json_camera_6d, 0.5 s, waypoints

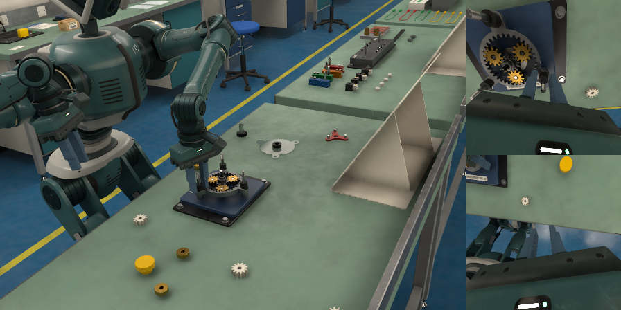R -334 13 1032, 28 87 41, -19 47 -86, 24. L -85 74 1184, 7 88 47, -78 34 -52, 24. Base. Camera 669, -6 -88 -46
{"right": {"position": [-0.334, 0.013, 1.032], "rotation": [0.942, -0.160, -0.293, -0.190, 0.466, -0.864], "gripper": 0.024}, "left": {"position": [-0.085, 0.074, 1.184], "rotation": [0.615, 0.329, -0.716, -0.785, 0.342, -0.517], "gripper": 0.024}, "base": [0.000, 0.000, 0.000]}

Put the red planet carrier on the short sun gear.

{"right": {"position": [-0.334, 0.013, 1.032], "rotation": [0.942, -0.160, -0.293, -0.190, 0.466, -0.864], "gripper": 0.024}, "left": {"position": [-0.087, 0.042, 1.167], "rotation": [0.615, 0.329, -0.716, -0.785, 0.334, -0.522], "gripper": 0.024}, "base": [0.000, 0.000, 0.000]}
